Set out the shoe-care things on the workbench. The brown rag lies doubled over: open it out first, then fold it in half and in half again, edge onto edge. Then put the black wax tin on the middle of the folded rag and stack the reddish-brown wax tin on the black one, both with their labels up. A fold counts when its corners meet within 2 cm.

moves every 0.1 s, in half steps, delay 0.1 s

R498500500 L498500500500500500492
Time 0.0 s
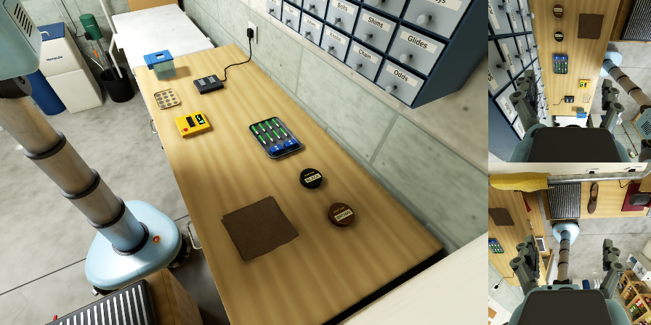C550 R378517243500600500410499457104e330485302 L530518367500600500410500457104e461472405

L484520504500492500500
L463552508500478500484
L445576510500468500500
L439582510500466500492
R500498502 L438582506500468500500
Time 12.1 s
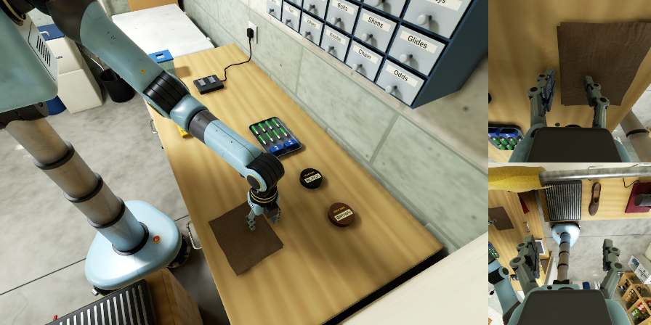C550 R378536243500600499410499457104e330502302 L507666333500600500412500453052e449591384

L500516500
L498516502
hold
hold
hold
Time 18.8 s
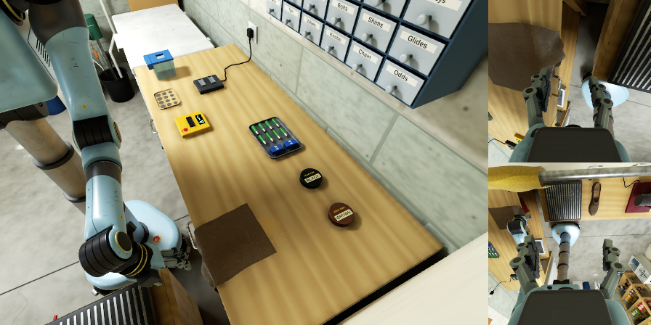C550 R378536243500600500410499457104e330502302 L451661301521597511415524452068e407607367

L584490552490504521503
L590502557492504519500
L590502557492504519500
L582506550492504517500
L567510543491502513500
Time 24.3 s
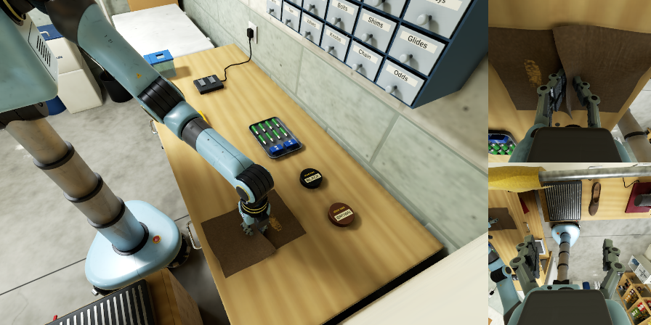C550 R378536243500600500410499457104e330501302 L501669328500600500411500454004e446593382

hold
hold
hold
L498494500
L498472500
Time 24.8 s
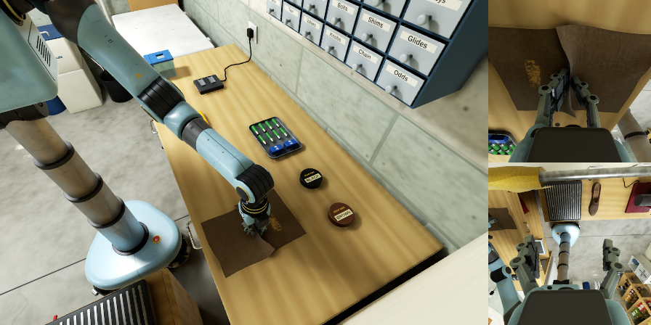C550 R378536243500600500410499457104e330501302 L501668328500600500411500454003e446593382

L500446502
L500428502
L500420502
L498414502
L498408502
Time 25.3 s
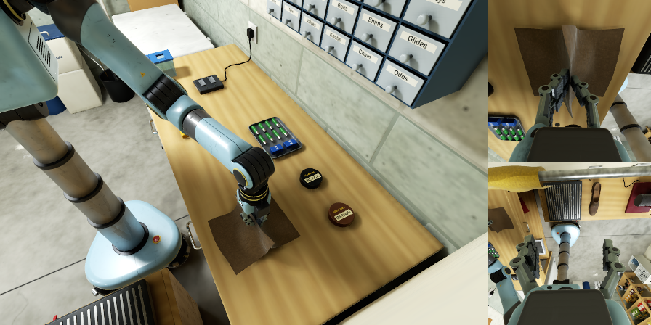C550 R378536243499600500410499457104e330501302 L501650328500600500411500454003e448594387

L500410500500498500500
L500418496500494500500
L497434492500486502500
L494454484500480502500
L492474479500472500500
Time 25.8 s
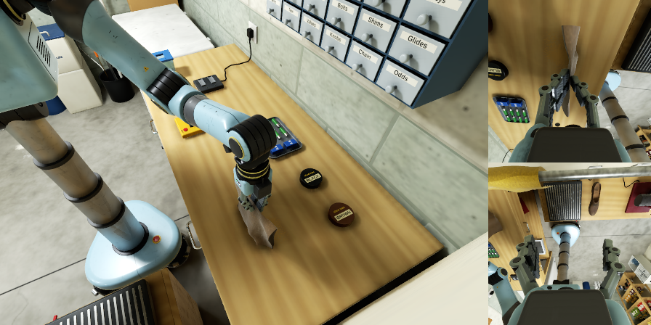C550 R378536243499600500410499457104e330501302 L501632326500600499415500447003e451590386

L489488475500464500500
L491494473500462500500
L491496471500462500500
L491496471500460500500
L489498473500460500500
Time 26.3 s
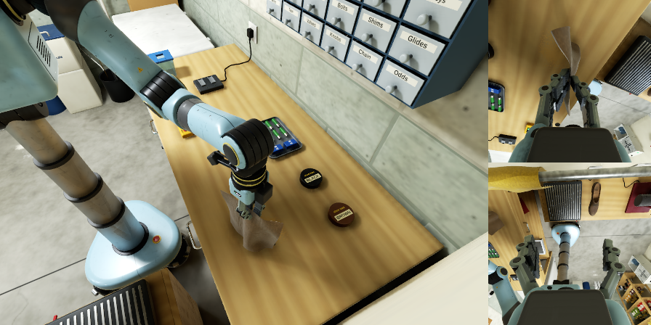C550 R378536243499600499410499457104e330501302 L499630319500600500438500421003e449588379

L489496473500460500500
L491496473500460500500
L491496471500462500500
L491498473500462498500
L489496471498462498500
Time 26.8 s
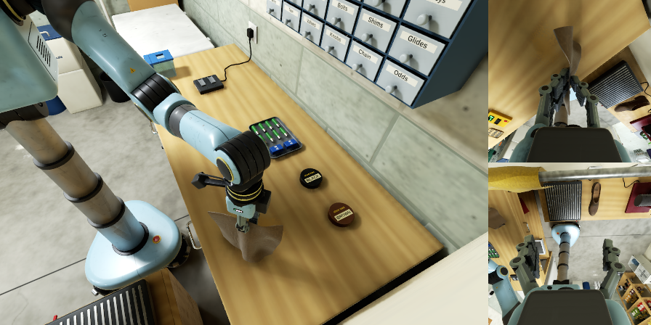C550 R378536242499600499410499457104e330501302 L496629312500600500470500405003e446585372

L489496473498460500500
L491496473500460500500
L491496473500462500500
L491496471500462500500
L489496473500460500500
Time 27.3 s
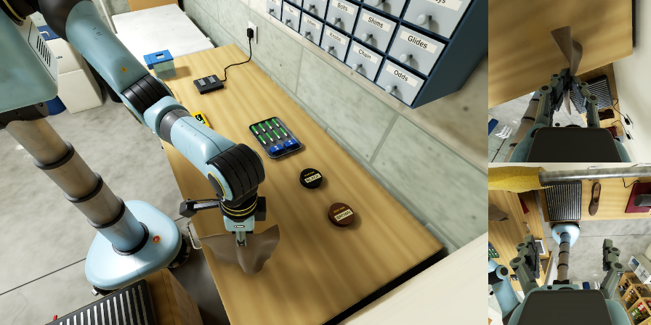C550 R378536242499600499410499457104e330501302 L494629304500600500505500400003e444581365

L489496473500460498500
L491496473500460498500
L489496471498462500500
L491496475498464500500
L494496484500476500500
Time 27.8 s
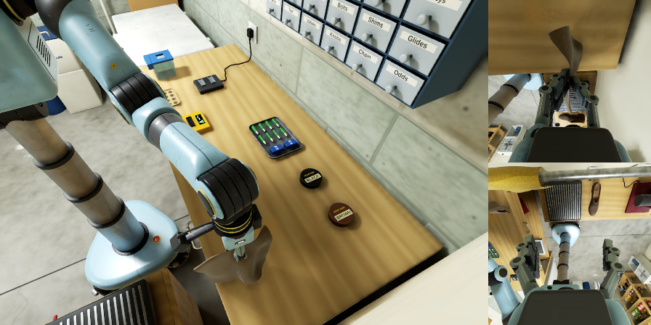C550 R378536242499600499410499457104e330501302 L492628297500600500540500408003e442576359

hold
hold
hold
hold
hold
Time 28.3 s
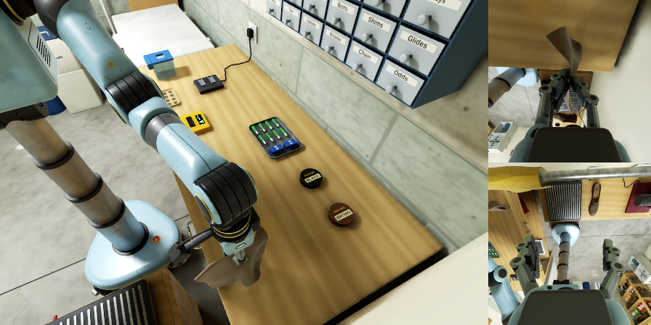C550 R378536243499600500410499457104e330501302 L491628296500600500543500410003e442575358

hold
hold
L495526509
L490550519
L485556530
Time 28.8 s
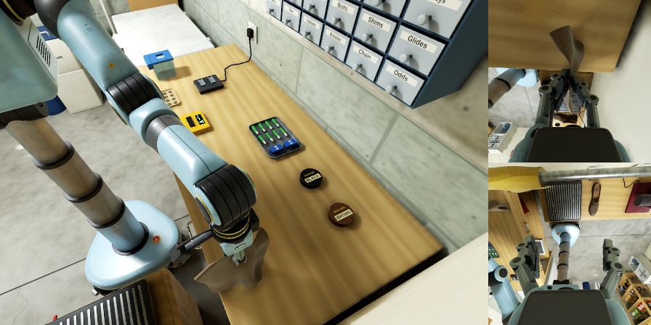C550 R378536242500600500410499457104e330501302 L490633298500600500543500410003e441579360

L484544538
L479534548
L474528555498500500500
L472526557498500498500
L474528557496500498500
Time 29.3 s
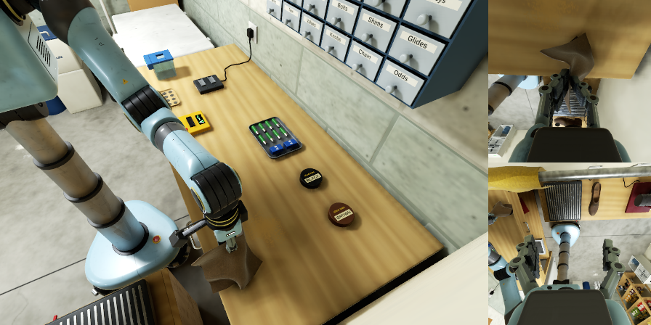C550 R378536243499600500410499457104e330501302 L485643310501600498543498410003e439596375

L474530555492500497500
L475534553489500495500
L477536549483500494500
L480538544479500490500
L482538542472500487500
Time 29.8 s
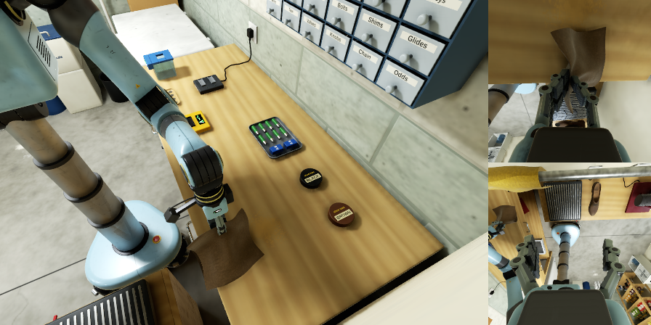C550 R378536243500600500410499457104e330501302 L478652323508599486543484411003e435608399

L482538540468500485500
L482536538464500486500
L482534536464500484500
L483532534464500484500
L485532534464500484500
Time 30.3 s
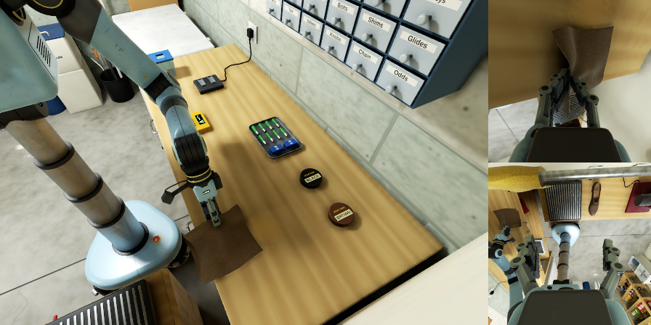C550 R378536243500600500410499457104e330501302 L473661333521588457538452421003e430611430

L485528534466500485500
L484524536470500485500
L484520538475500489500
L484514536481500490512
L490502519
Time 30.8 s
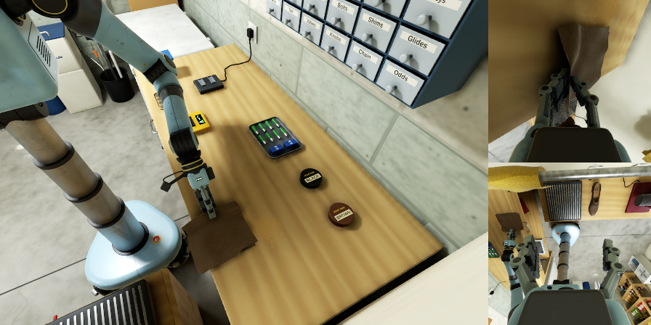C550 R378536243500600500410499457104e330501302 L469667342530572437531430435006e424607450

L496492504496500498520
L499492508500500500500
L494494519502500500506
L487494530
L484492536504500502507
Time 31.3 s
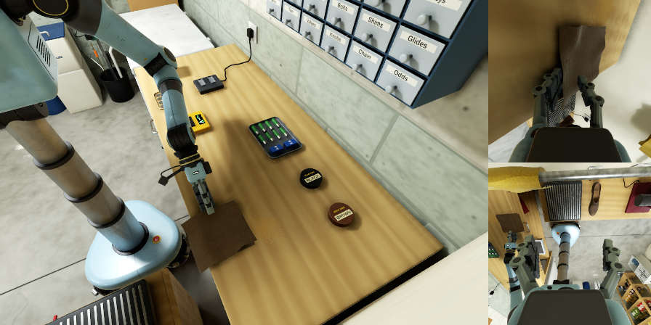C550 R378536243500600500410499457104e330501302 L467664346531570436530429437031e425604455

L488474523513502505500
L495456507525504509506
L495452492535512508500
L493460487539522504500
L488474481542534500503
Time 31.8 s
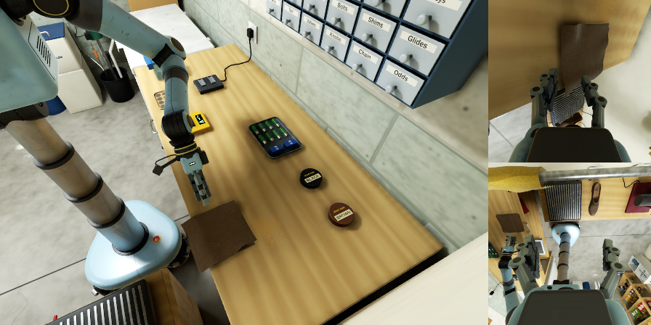C550 R378536242499600499410499457104e330501302 L465656348523584451527446420043e435599453

L483486476546544495505
L481494470548550493500
L481496468550552493503
L481494468550552495500
L481492468550552495503
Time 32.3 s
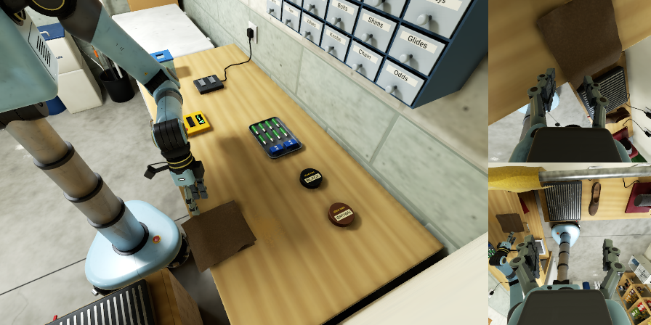C550 R378536243499600499410499457104e330501302 L461654341513598482486484402051e427614424

L483492468550552493500
L481494468550552493500
L480494466547552491500
L482496464545552489503
L484504457543554486500
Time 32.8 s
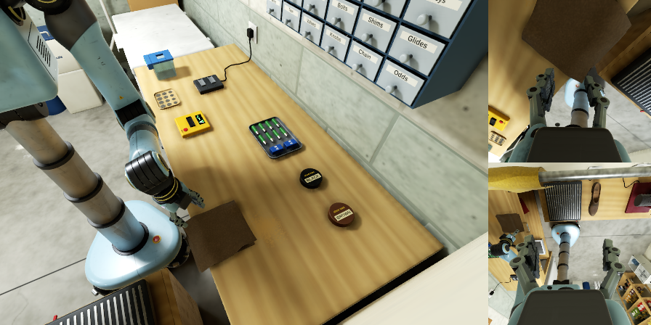C550 R378536242499600499410499457104e330501302 L457653332521596517444526422057e412617392

L483512450540556482500
L484520441534558478500
L486524439528558477500
L490516459516538484500
L494504483507516493500
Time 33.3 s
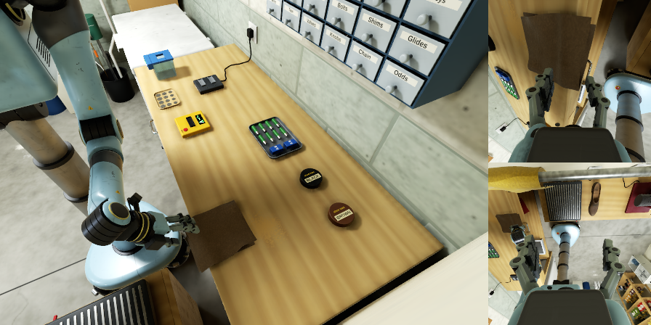C550 R378536242500600500410499457104e330501302 L454658320547584527424554464057e396614377

hold
hold
hold
hold
hold
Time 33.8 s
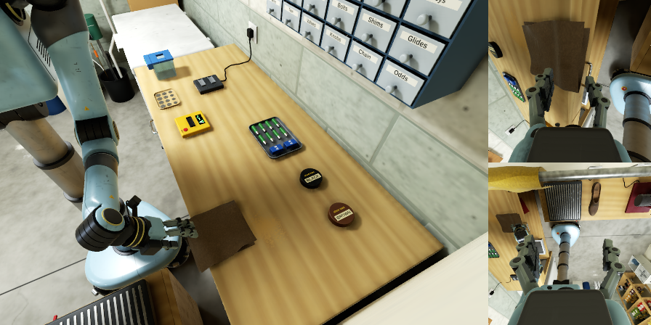C550 R378536242500600500410499457104e330501302 L454658319548584527424555466057e395614376

hold
hold
L508520495498498496511
L515540492495496490513
L517548494
L514542499498500496500
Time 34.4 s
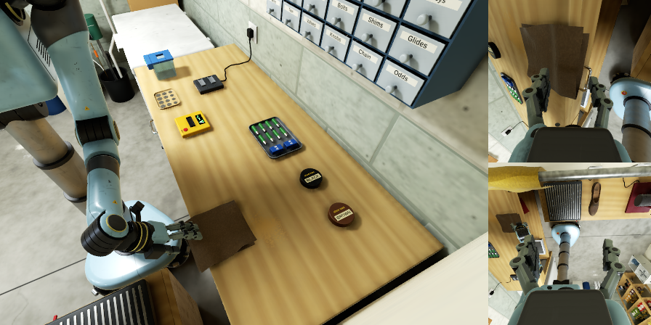C550 R378536242500600500410499457104e330501302 L456665318551582526427557463070e397614376

L510538503
L511536507
L526522513
L536504518500500500492
L528484515
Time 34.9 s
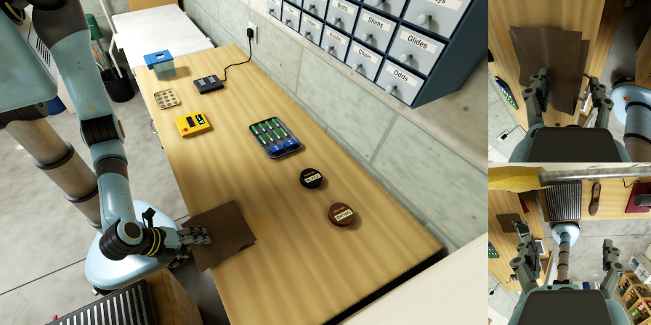C550 R378536242500600500410499457104e330501302 L462672320551582526427557463070e401614377

L509468507500500500476
L494466499
L489472495500500500468
L489486495
L487498495500500500469
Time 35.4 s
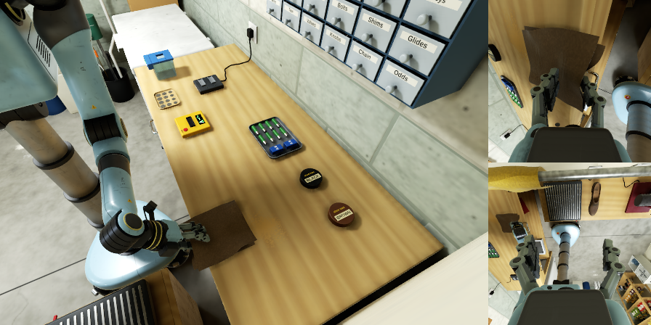C550 R378536242500600500410499457104e330501302 L462666320551582526427557463027e401614378

L487504495
L487506495500500500493
L491506495
L494504497500500500495
L498492500
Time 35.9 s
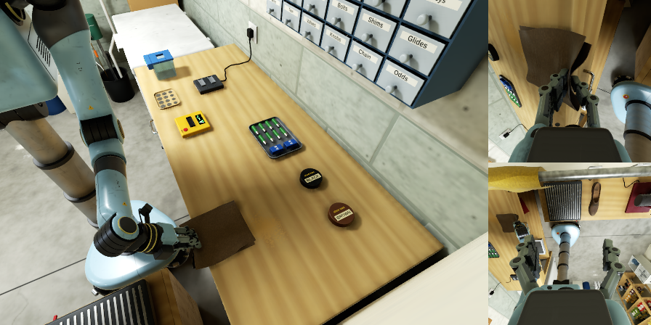C550 R378536242500600500410499457104e330501302 L459667319551582526427557463004e399614377

L502480502498500502500
L506468503497500506500
L509466505497500508500
L507476505
hold
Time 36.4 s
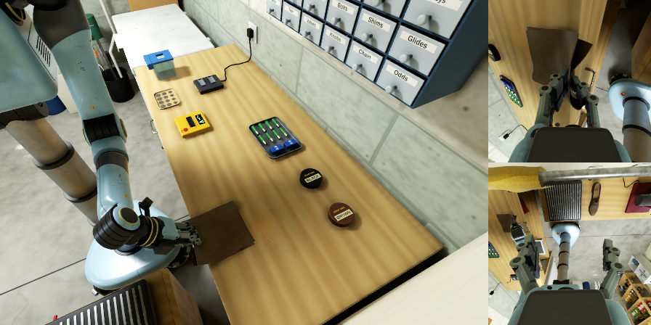C550 R378536243500600500410499457104e330501302 L460661320547585524424553462003e401614378

hold
hold
L515482507493500511500
L530466515488500521500
L540464522487500528500
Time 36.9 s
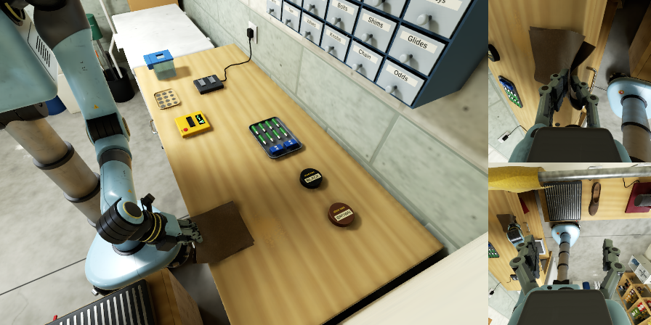C550 R378536242500600500410499457104e330501302 L463657321541589520421546460003e406614381

L542470522485498530500
L542480522485500532500
L542488522483500532500
L545500524483500534500
L547508523483500534500
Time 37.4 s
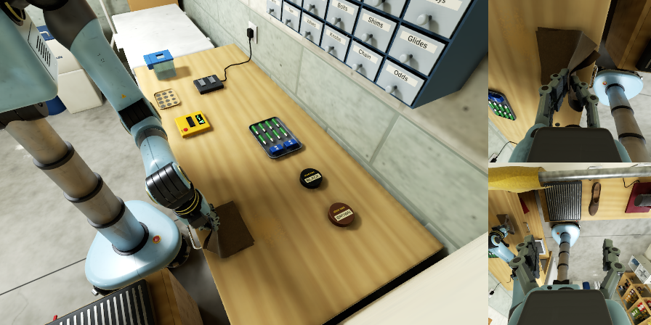C550 R378536242500600500410499457104e330501302 L474653327515599508412517455003e428610391

L545514524483500534500
L540520522483500534500
L536524520481500532500
L534526519481500532500
L532526515483500530500
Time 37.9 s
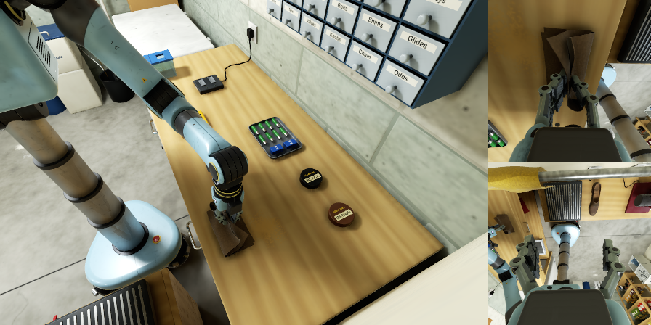C550 R378536243500600499410499457104e330501302 L484659332484598492412483456003e444602398

L528528513485500530500
L521528512485500528500
L519526510486500524517
L519512510495498509500
L519500512503498494534
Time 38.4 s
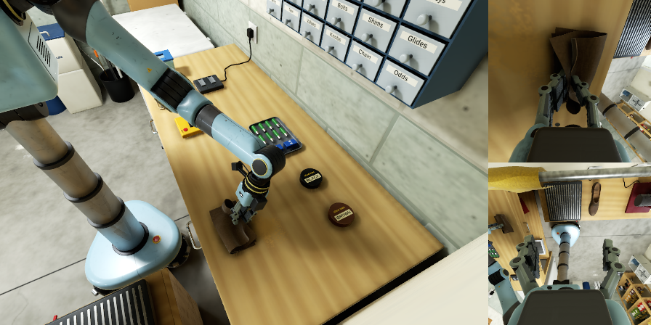C550 R378536242500600499410499457104e330501302 L491666335464591481419459459012e451593393

L522494514508500483500
L524496514512500477528
L528500515511500475500
L528500513512500477512
L519486510512500479500
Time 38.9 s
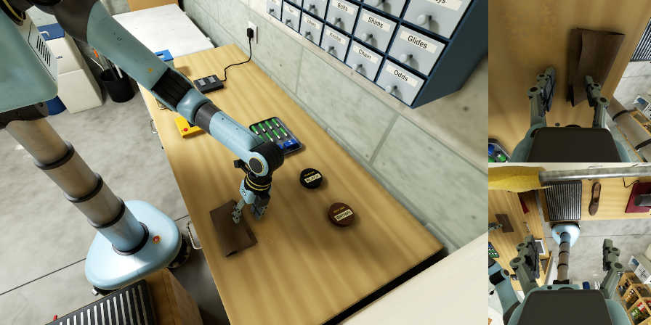C550 R378536243500600500410499457104e330501302 L498665339482598490413479456058e450596396

L502466502510500481518
L477454490508500483500
L456452480509500485519
L437450470509500487500
L430452465507500489500
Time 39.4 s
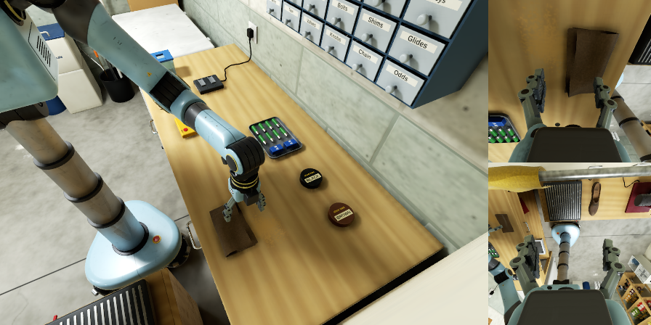C550 R378536243499600500410499457104e330501302 L491654335497600498411497455089e445601399

L451470477503500494500
L479490492
hold
hold
L500498500
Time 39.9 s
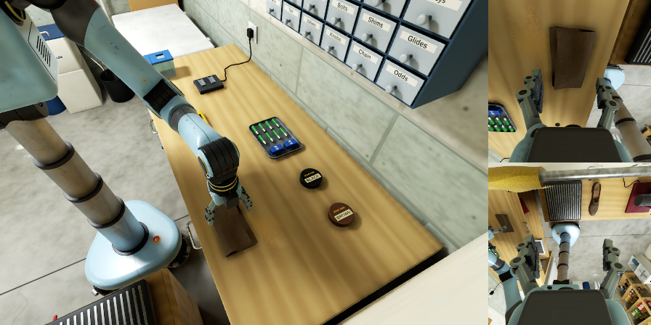C550 R378536243499600500410499457104e330501302 L485650332500600500411500455089e441604398

hold
hold
L500498500
hold
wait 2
L500520538500502500460
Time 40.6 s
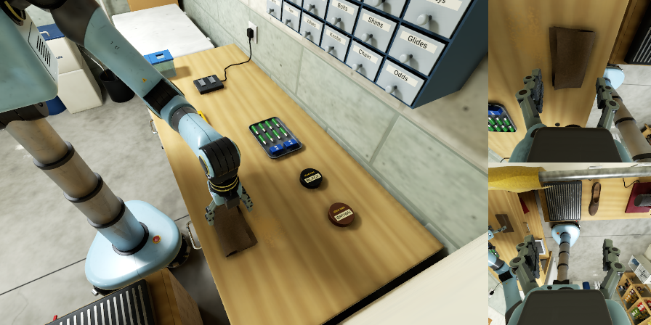C550 R378536243500600500410499457104e330501302 L485650332500600500411500455089e442603398

L504542574500502500460
L504552582500502500460
L504546562500502500460
L501540532500502500460
L499536510500500500463
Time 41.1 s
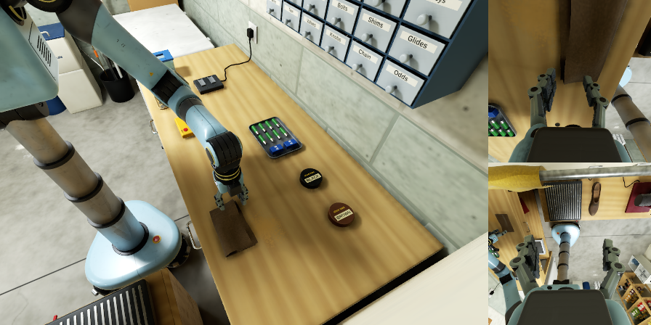C550 R378536243500600499410499457104e330501302 L486661347500600500410500457036e442605414

L498534500500500500500
L500532500
L500520500
hold
hold
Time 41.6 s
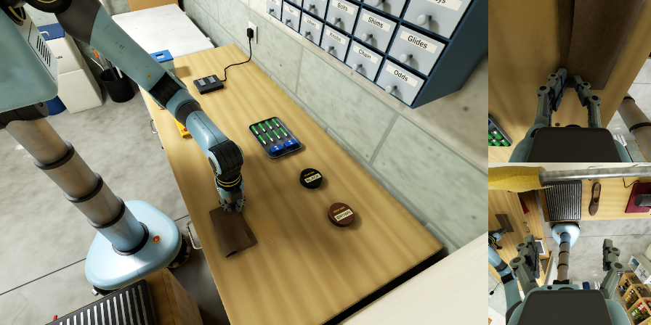C550 R378536243500600499410499457104e330501302 L485668347500600500410500457013e440606412

L500502502
L500498502500500500503
L500476502
L506454503500498498517
L540456516493488493500
L576470530487478487523
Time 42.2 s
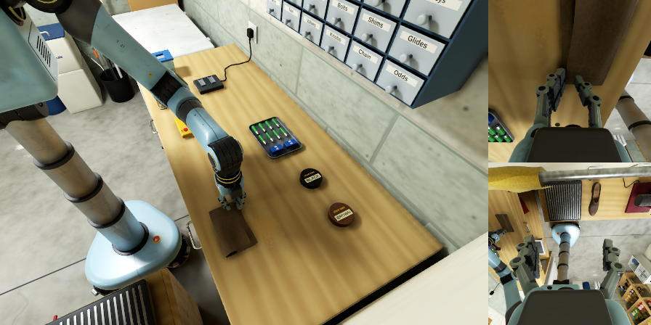C550 R378536242500600500410499457104e330501302 L487662348501600499411501455028e444604416

L599478540482472484500
L603480540482470484524
L601480540482470484500
L598478538482472482524
L599478540482472482500
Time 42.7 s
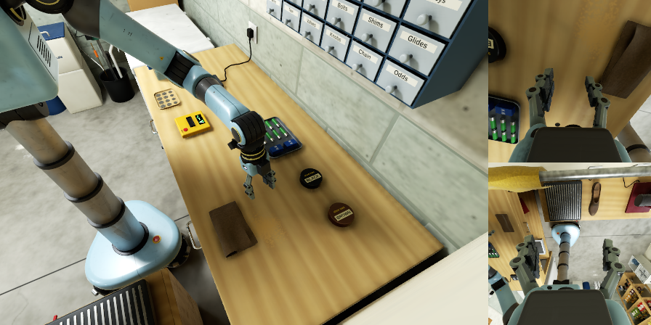C550 R378536243500600500410499457104e330501302 L512656358517598486425504434062e454593428

L601478542482470482523
L601478542482470482500
L601478540482470482523
L601478540482470482500
L592480539484472484500
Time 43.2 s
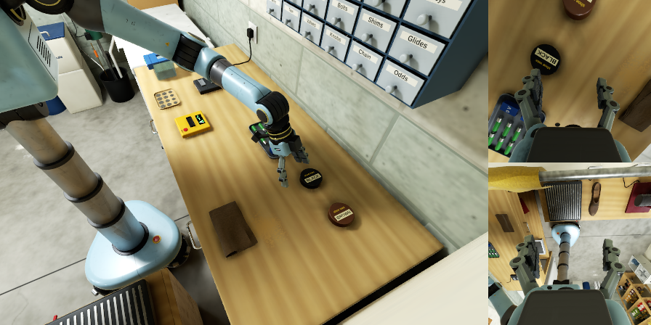C550 R378536243500600500410499457104e330501302 L539651368536591478446502416100e459585432

L559488526491482489500
L523494510
L502498500
L498500498500500498500
L498500500
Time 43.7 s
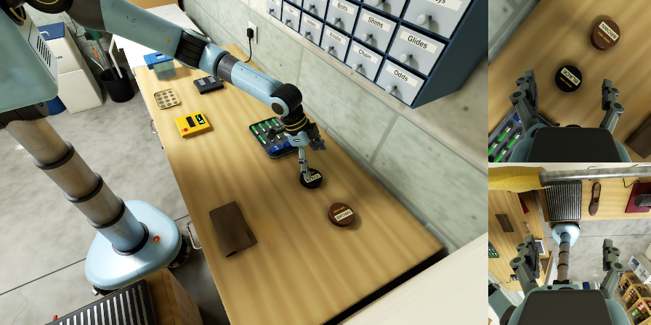C550 R378536243500600500410499457104e330501302 L549649373544587478455500411104e460584430

hold
L494500497502502500496
L467506469507510505500
L436514442511520513494
L422516428514524515500
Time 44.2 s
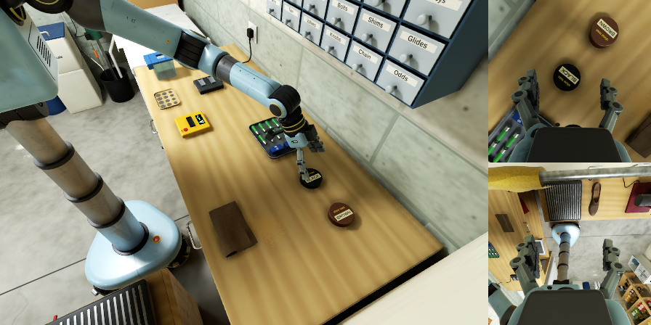C550 R378536243499600499410499457104e330501302 L545650368541588478451501413098e459586428

L418518428514526515496
L420516428514526517500
L420516428514526517496
L420516428514526517500
L418516428514524517496
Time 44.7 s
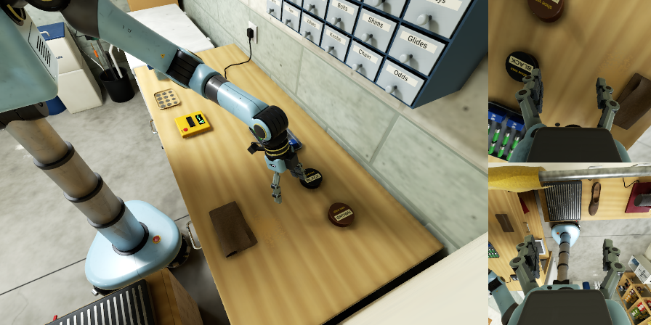C550 R378536243499600499410499457104e330501302 L524654349524596482432503427087e453595413

L420516428514524517500
L420516428514526515496
L420516430514526515500
L420516430514524517496
L420516430514524517500
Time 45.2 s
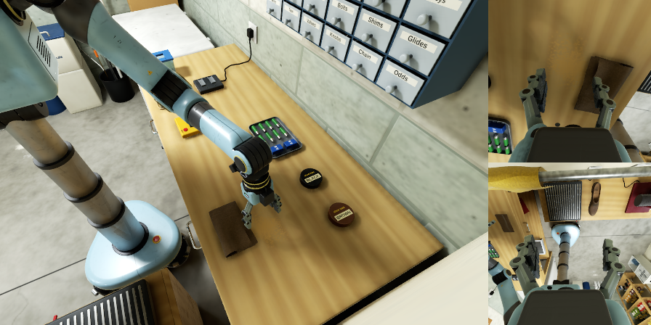C550 R378536243499600499410499457104e330501302 L503659330506599491416501445077e445598392

L425514433514524515500
L451506459509516509500
L482500486
R500498504
hold
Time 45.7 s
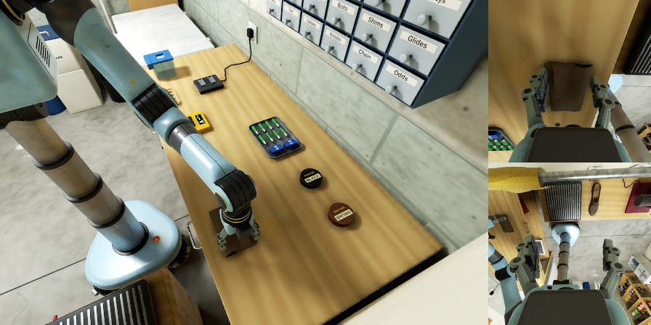C550 R378536242500600500410499457104e330501302 L490661319497600499410497457074e441596380

hold
hold
L500500502
L500502502
hold
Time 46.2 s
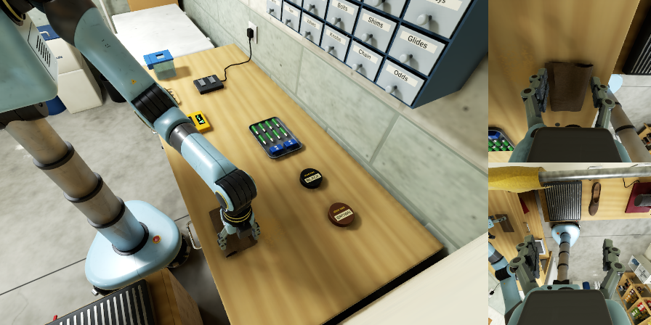C550 R378536242500600500410499457104e330502302 L491662319497600499410497457074e441597380

hold
hold
L500516502
L502532502
L500534502
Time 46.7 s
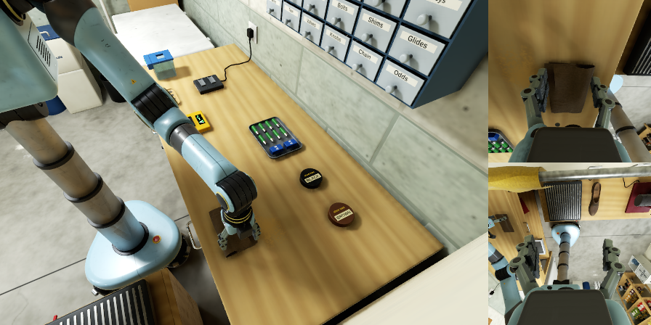C550 R378536243500600499410499457104e330502302 L491665319497600499410497457074e441596379

L500524500500500500494
L502514502
L504504504500500500490
L504506504
L504506504498500500493
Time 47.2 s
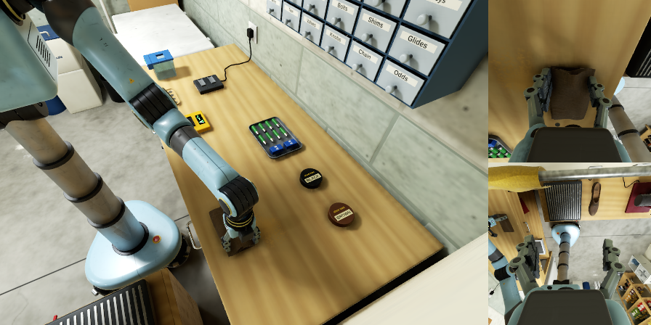C550 R378536243500600499410499457104e330501302 L492668319497600499410497457063e441595378

L505504506
L505502506
L502494504
L500482502
L498464502
